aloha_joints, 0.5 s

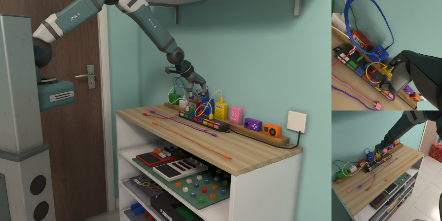R joints 42 45 92 2 -11, 552 -436 112, -3 -13 -99, 83 -56 5, 8, tips 18 31 107, 18 63 108, 6 43 74. Torso joints 712. Base. Camera -671 -816 376, 89 39 -24, 41 -91 1
[0.738, 0.782, 1.613, 0.043, -0.186, 0.08, 0.018, 0.031, 0.107, 0.018, 0.063, 0.108, 0.006, 0.043, 0.074, 0.712, 0.000, 0.000, 0.000]

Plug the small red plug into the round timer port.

[0.766, 0.688, 1.700, 0.189, 0.135, 0.10, 0.018, 0.030, 0.107, 0.018, 0.064, 0.108, 0.006, 0.044, 0.075, 0.712, 0.000, 0.000, 0.000]
